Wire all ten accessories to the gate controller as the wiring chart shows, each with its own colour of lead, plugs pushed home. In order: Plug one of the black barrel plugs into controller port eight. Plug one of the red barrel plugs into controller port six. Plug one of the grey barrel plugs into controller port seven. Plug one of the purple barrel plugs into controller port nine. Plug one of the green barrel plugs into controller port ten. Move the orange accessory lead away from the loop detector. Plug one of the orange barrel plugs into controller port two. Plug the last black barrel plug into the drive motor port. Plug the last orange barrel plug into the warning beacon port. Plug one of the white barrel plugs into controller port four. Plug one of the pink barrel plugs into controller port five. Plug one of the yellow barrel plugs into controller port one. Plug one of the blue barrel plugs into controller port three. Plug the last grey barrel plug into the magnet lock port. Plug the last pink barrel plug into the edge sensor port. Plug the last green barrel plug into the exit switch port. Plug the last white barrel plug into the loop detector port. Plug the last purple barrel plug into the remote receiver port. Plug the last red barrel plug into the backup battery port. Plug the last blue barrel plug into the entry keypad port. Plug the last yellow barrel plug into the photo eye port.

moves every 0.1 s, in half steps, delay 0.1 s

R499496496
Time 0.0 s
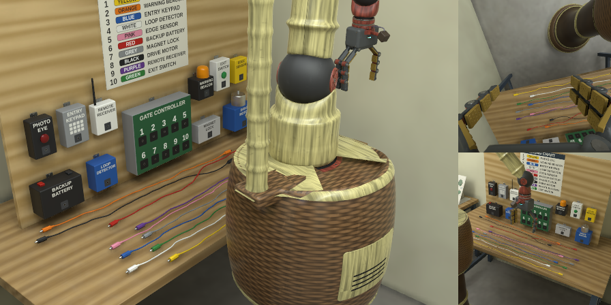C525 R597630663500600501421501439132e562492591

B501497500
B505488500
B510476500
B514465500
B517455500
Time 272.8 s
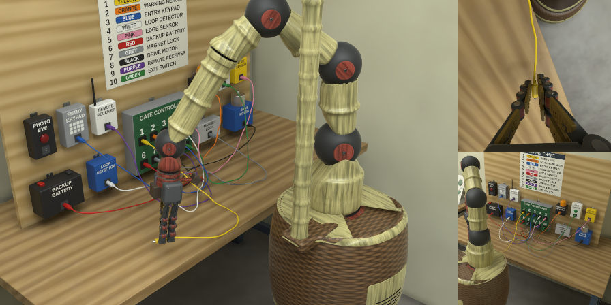C525 R451713588489599495542500409012e524563597

R421444535500538500500
R421444537500536502500
R421444537502536502500
R421444537502536502500
R421444535500536502500
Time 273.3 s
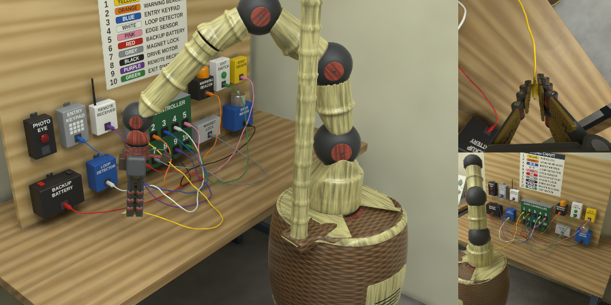C525 R429698599489599499509500400012e518563601

R421444535500536502500
R423444537500536502500
R423446537500536502500
R421446537500534502500
R421446535500534500500
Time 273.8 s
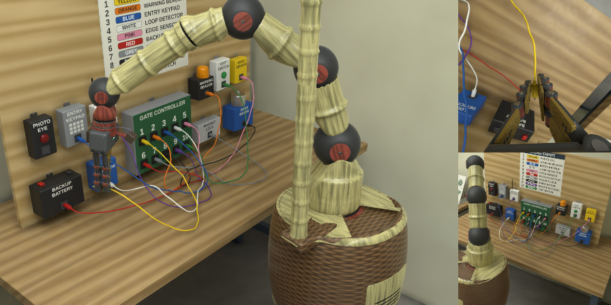C525 R407684609489599502475500403012e508567604

R421444535500536500500
R421446537502536502500
R419450540502534502500
R423462539500530502500
R432476540500522502500
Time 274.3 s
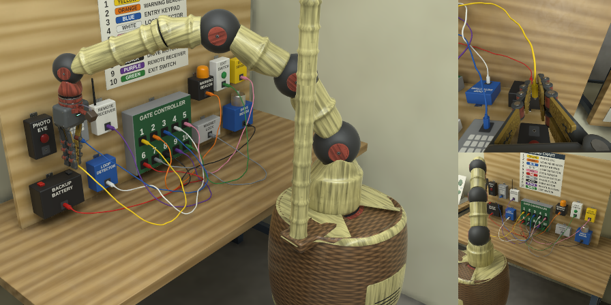C525 R384670620492599506444500417012e493577608

R445490535500512502500
R462500529
R481504517
R495500507
R504496499500500502500
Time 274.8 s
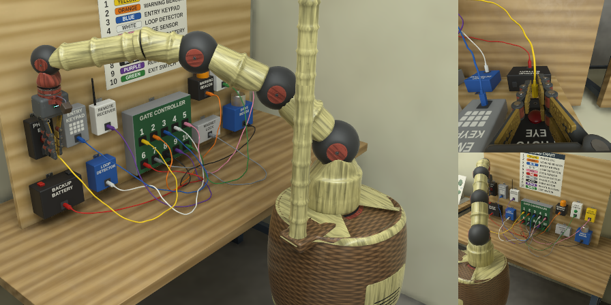C525 R370668629492599506436500424012e481591612

hold
R504496499
hold
R502498502
R500496502
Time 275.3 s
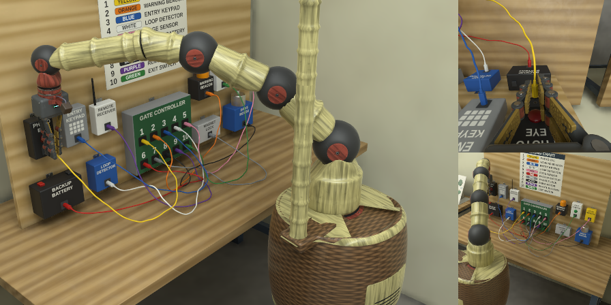C525 R370668629491599506436499424012e481591612

R499494504
R497496507
R497498507
R495496507
R497492507
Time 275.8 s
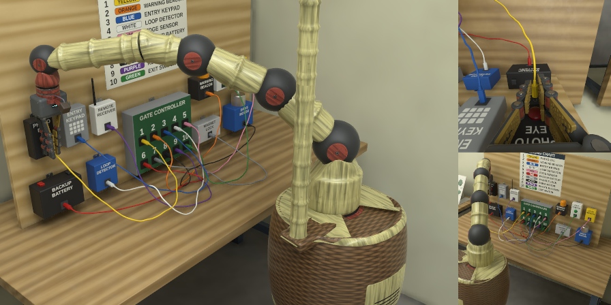C525 R369668630492599506436499423012e480593613

R495494507
R493492509
R491492510
R490492512503500504500
R490492512
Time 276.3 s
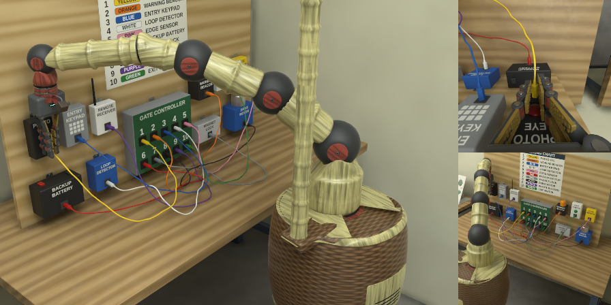C525 R367668631493600506436500424012e477597614

R490492512
hold
R495494509
R497494505
R500496502
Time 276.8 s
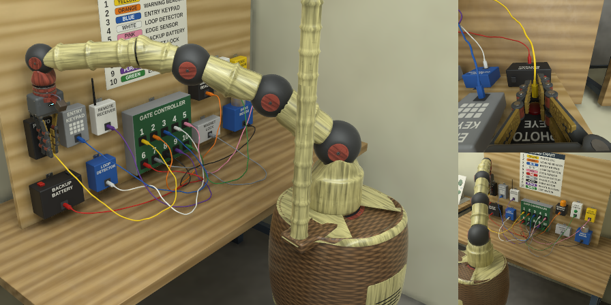C525 R367668632493600506436500423012e476599614

R504496499
R506496499
R506496499
hold
hold
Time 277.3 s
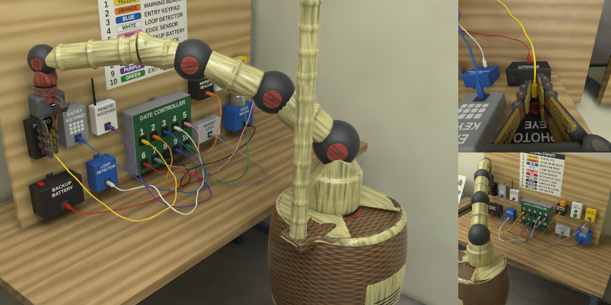C525 R367668632491599507436499423012e478596614

R508496499
hold
R508494497
hold
hold
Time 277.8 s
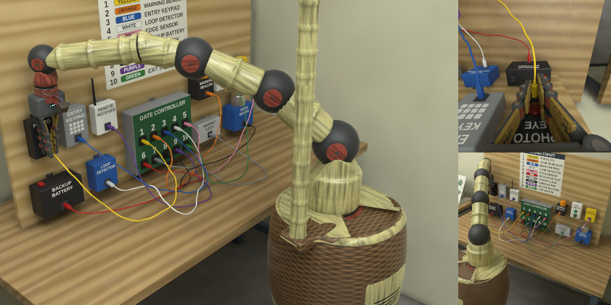C525 R367668632491599507436499423012e479595613

R506496499
hold
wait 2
R506496499500500500511
hold
hold
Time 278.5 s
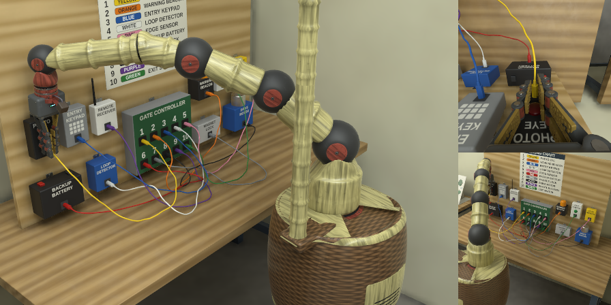C525 R367668632491599507436500423012e478595613

hold
hold
hold
R512492496
R526480488
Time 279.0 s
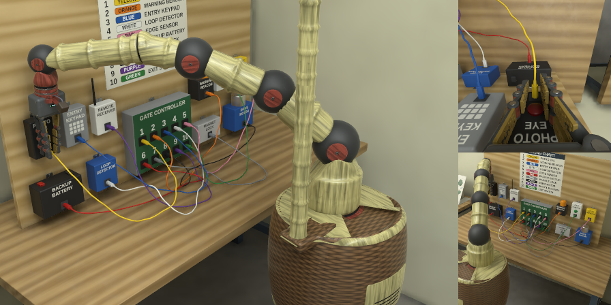C525 R367668631491599507436500423023e478595613

R545468478
R566462473
R583462472500500500540
R589464475500500500540
R589466477500500500540
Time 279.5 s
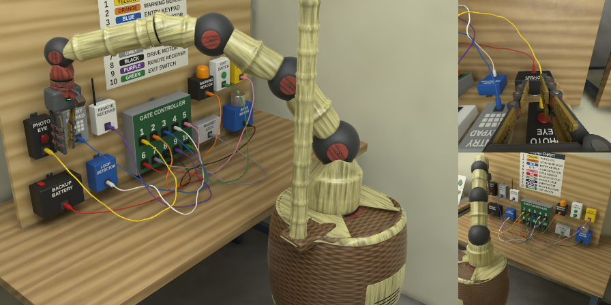C525 R383661625490599507436499423023e491578610

R589470477500500498540
R591472477500500498540
R592474481500500498533
R587474484
R577478485
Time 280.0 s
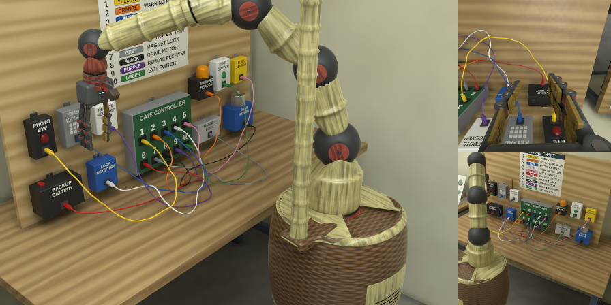C525 R407654619490599507436499423059e514561606

R561482488
R545488491
R529490493
R516494497
hold
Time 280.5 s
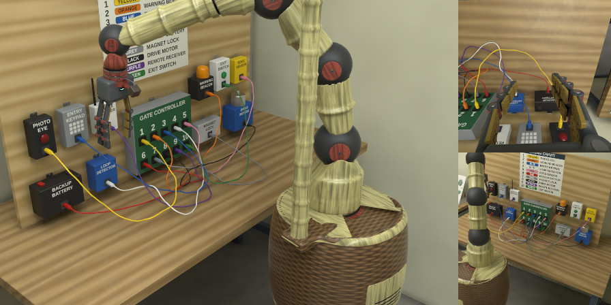C525 R419651616490599507436499423070e527554605

hold
hold
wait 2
R506494499
hold
hold
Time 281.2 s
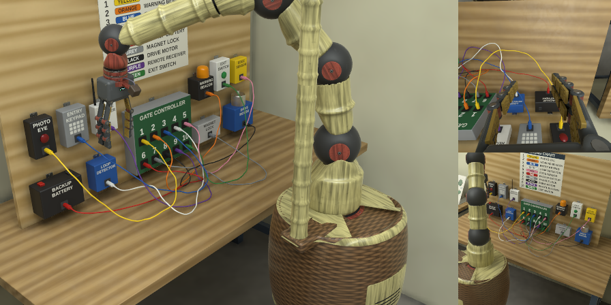C525 R419651616491599507436500423070e527554605

hold
hold
hold
hold
hold
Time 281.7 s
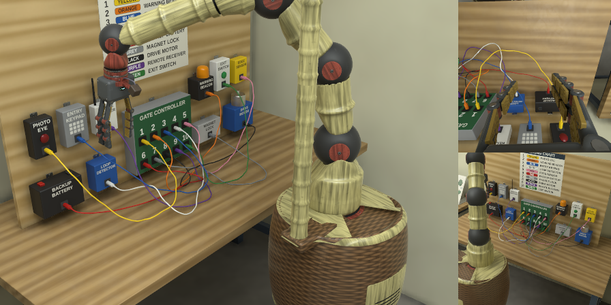C525 R420651616491599507436500423070e527554605

hold
hold
hold
hold
hold
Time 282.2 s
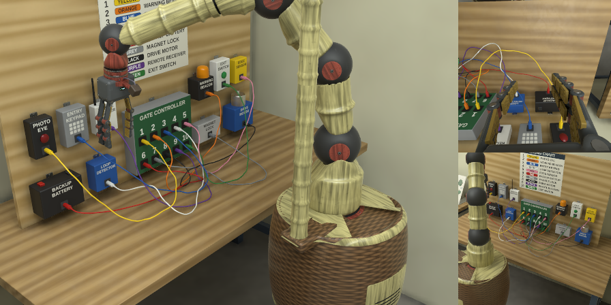C525 R420651616491599507436500423070e527554605

done
